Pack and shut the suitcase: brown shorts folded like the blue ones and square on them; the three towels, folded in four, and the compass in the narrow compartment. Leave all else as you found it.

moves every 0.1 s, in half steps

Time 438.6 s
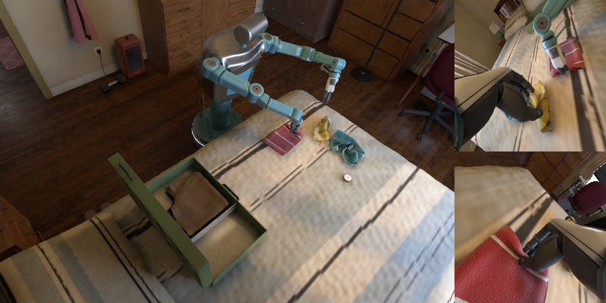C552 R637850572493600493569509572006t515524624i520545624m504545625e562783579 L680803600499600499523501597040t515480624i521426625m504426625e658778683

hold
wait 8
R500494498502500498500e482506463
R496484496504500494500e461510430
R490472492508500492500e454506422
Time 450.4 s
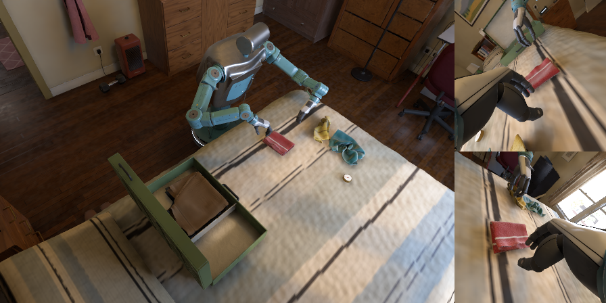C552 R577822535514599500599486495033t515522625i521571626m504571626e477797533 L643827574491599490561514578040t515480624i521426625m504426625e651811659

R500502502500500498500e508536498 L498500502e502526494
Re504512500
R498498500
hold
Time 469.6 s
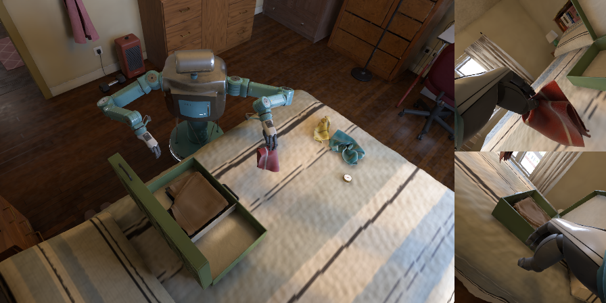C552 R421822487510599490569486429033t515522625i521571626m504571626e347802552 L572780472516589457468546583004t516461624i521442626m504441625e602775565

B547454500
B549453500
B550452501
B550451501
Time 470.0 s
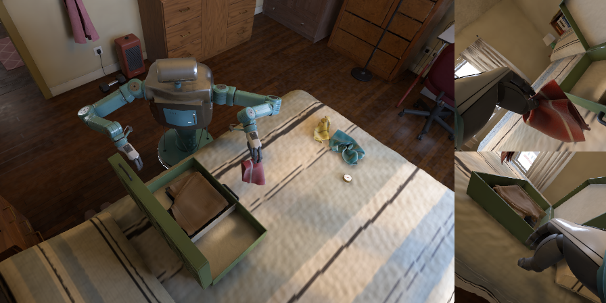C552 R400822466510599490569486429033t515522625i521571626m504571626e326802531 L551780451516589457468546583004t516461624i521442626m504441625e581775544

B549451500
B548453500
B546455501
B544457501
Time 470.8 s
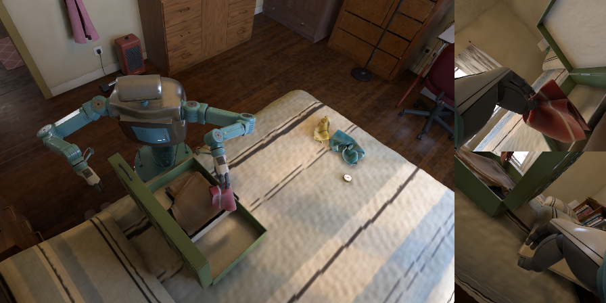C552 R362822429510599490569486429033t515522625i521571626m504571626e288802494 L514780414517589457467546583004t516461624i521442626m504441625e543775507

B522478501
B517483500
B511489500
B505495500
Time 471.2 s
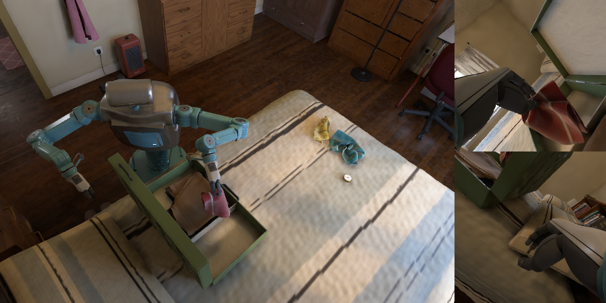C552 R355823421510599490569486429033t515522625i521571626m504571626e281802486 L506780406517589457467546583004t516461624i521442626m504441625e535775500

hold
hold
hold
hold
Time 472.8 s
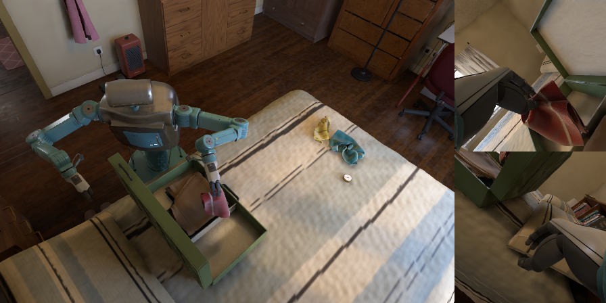C552 R354822421510599490569486429033t515522625i521571626m504571626e280802485 L506780406517589457467546583004t516461624i521442626m504441625e535775499

hold
hold
hold
hold
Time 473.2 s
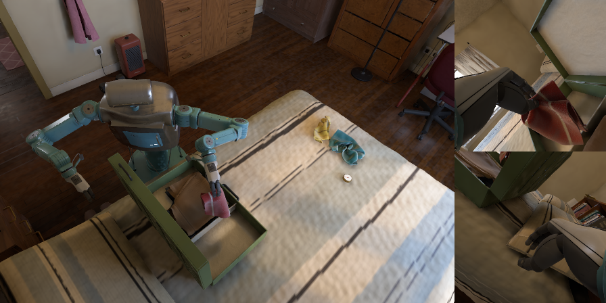C552 R355822421510599490569486429033t515522625i521571626m504571626e280802485 L506780406517589457467546583004t516461624i521442626m504441625e535775499

hold
hold
hold
hold
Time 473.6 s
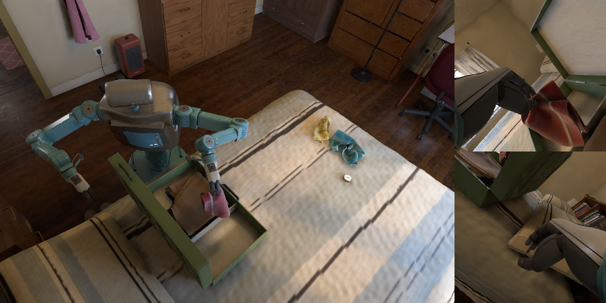C552 R355822421510599490569486429033t515522625i521571626m504571626e280802485 L506780406517589457467546583004t516461624i521442626m504441625e535775499

hold
hold
hold
hold
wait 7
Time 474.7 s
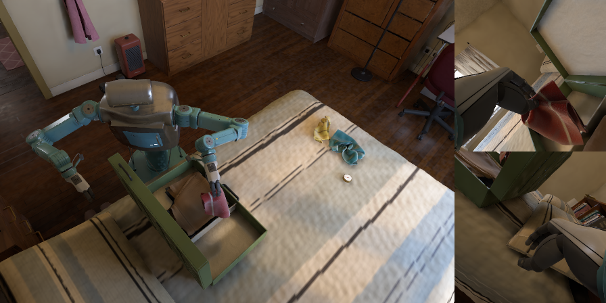C552 R354822421510599490569486429033t515522625i521571626m504571626e280802485 L506780406517589457467546583004t516461624i521442626m504441625e535775499

L501502484498498500500
L502504466498494498500
L500508450498492498500
L501510438496490498500
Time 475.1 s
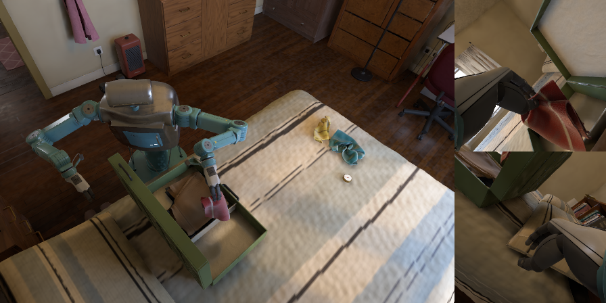C552 R354822421510599490569486429033t515522625i521571626m504571626e280802485 L506781400519588457465547581004t516461624i521442626m504441625e533775494

L503510432494488498500
L503512432496488498500
L503510432496488498500
L503510432494488496500e469498448
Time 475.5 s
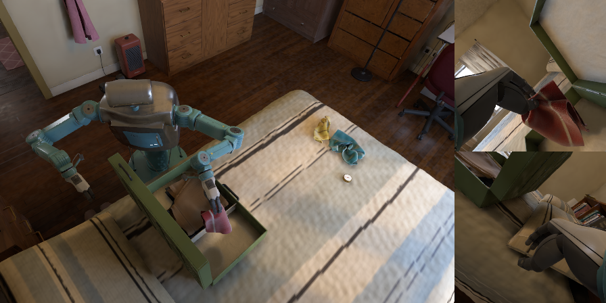C552 R355822421510599490569486429033t515522625i521571626m504571626e280802485 L507783385523587457458549577004t516461624i521442626m504441625e527776482

L503510432494488496500e465496448
L503510432494488498500e462500450
L507518436494488498500e462506452
L513528441494488496500e466510460
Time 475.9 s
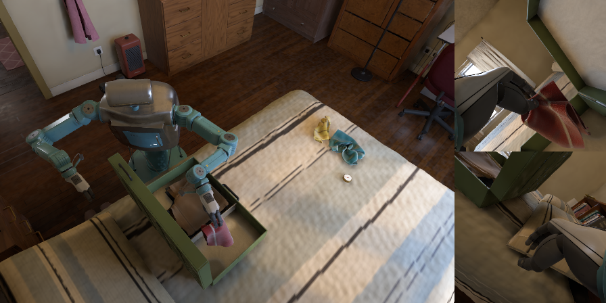C552 R354822421510599490569486429033t515522625i521571626m504571626e280802485 L508785373528585456453552572004t515461624i521442626m504441625e519775471

L517534443494488496500
L519538445494488496500
L519540447496488496500
L519540447496488496500
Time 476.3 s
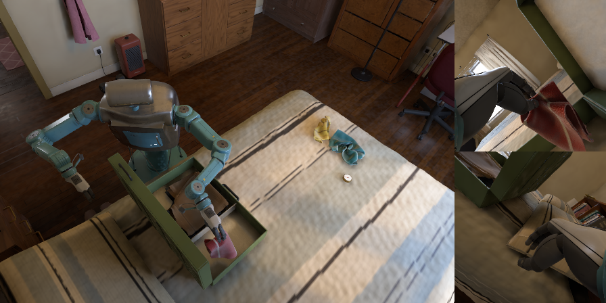C552 R355822421510599490569486429033t515522625i521571626m504571626e280802485 L512794359535583457448556565004t515461624i521442626m504441625e511779463

L519538447494488498500
L519540449494490498500
L516550461498492498500
L511556477500496500500
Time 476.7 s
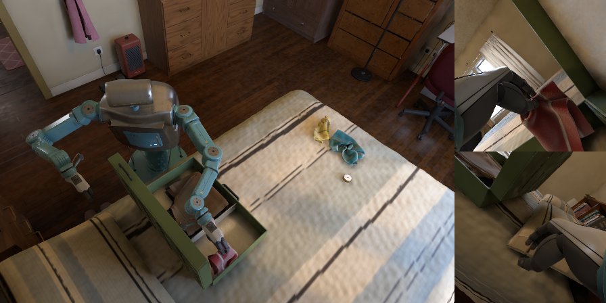C552 R354822421510599490569486429033t515522625i521571626m504571626e280802485 L516803349540582458444558560004t515461624i521442626m504441626e500782456

L507552488502498502500
L504540494502500502500
L500522496
hold
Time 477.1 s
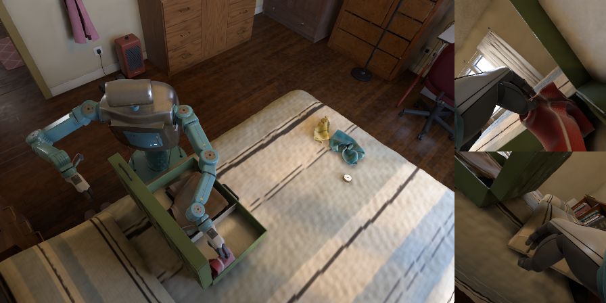C552 R355822421510599490569486429033t515522625i521571626m504571626e280802485 L517811347539583460443556560004t514461624i521442626m504441626e497786454

L500500500
hold
hold
hold
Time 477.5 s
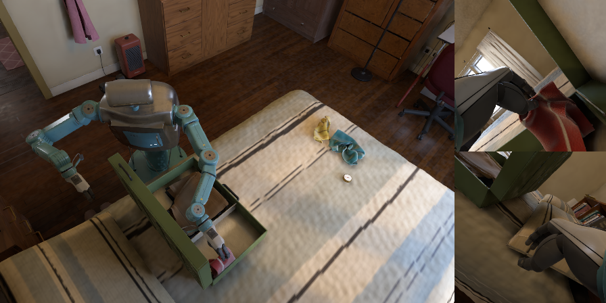C552 R355822421510599490569486429033t515522625i521571626m504571626e280802485 L517812347539583460443556560004t515461624i521442626m504441626e497786454

hold
hold
hold
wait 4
L498502504502500502500
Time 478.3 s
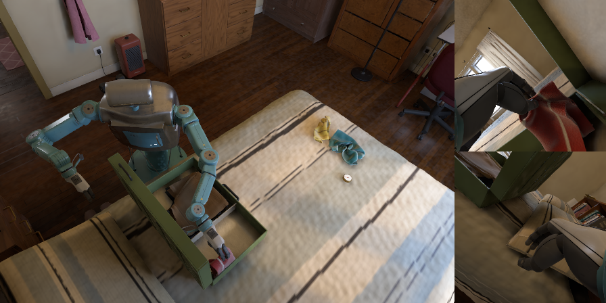C552 R354822421510599490569486429033t515522625i521571626m504571626e280802485 L517812347539583460443556560004t515461624i521442626m504441626e497786454

L496506506
L494508506502500504500e506494502
L494508506504500504500
L496506508
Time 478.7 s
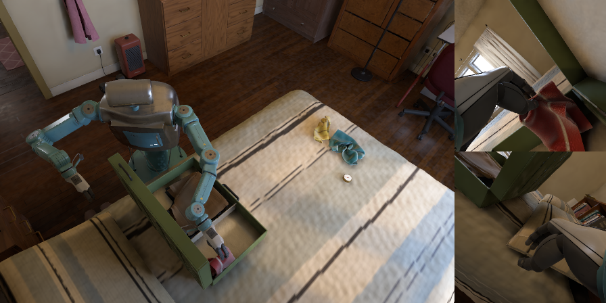C552 R354822421510599490569486429033t515522625i521571626m504571626e280802485 L516813349537585461442553562004t515461624i521442626m504441626e499785455

L496508508504500502500
L496508506504500504500
L494506506
L494506506502500502500
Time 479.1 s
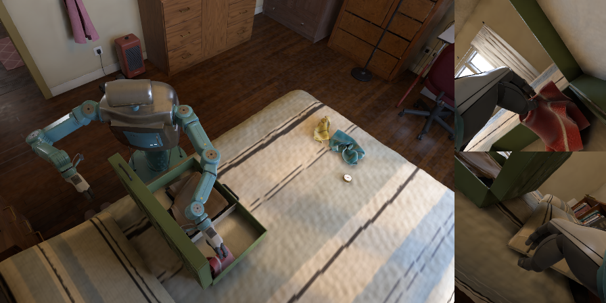C552 R354822421510599490569486429033t515522625i521571626m504571626e280802485 L515815350535586463441551563004t514461624i521443626m504441626e500786455

L496508506504500502500
L496508506504500504500
L496508506504500504500
L494508506
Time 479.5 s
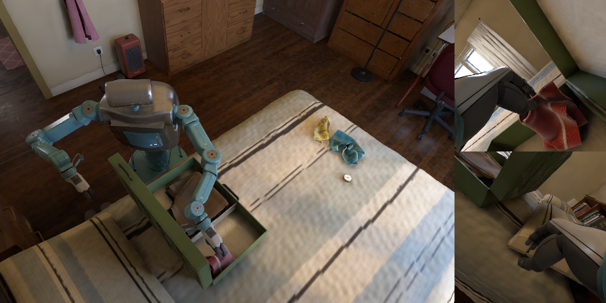C552 R355822421510599490569486429033t515522625i521571626m504571626e280802485 L514817352533588466439547564004t514461624i521443626m504441625e500786456

L494506506502500502500
L494506506504500504500
L496508506
L496508506504500502500
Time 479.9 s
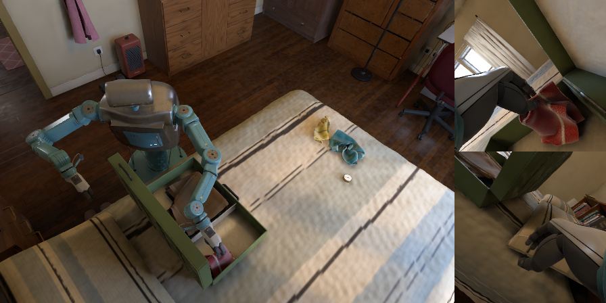C552 R354822421510599490569486429033t515522625i521571626m504571626e280802485 L512818353531589467439545565004t514461624i521443626m504441625e501786456

L496508508504500502500
L494508506504500504500
L494508506
L496508506504500502500
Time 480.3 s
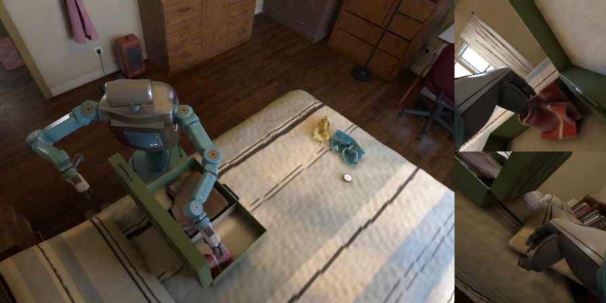C552 R354822421510599490569486429033t515522625i521571626m504571626e280802485 L511820354529591469438542566004t515461624i521443626m504441625e501787457

L496508508504500502500
L496508506504500504500
L496508506
L494506506502500502500
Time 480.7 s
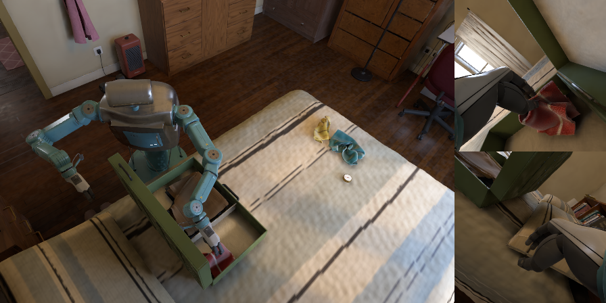C552 R354822421510599490569486429033t515522625i521571626m504571626e280802485 L510822356527592471437539567004t515461624i521443626m504441625e502787457

L494506506504500504500
L496506506
L496508506502500502500
L496508506504498502500
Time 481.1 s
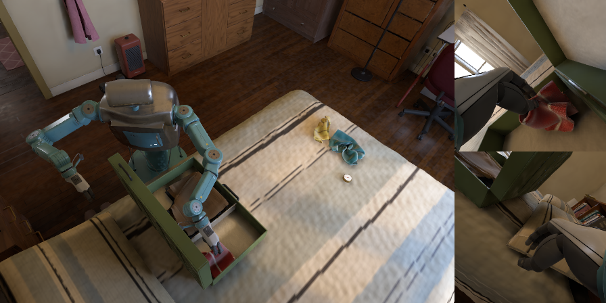C552 R355822421510599490569486429033t515522625i521571626m504571626e280802485 L509823357525593473436537568004t515461624i521443626m504441625e502788457

L494508506504500504500
L494506506504500504500
L496508508
L494508506504500502500
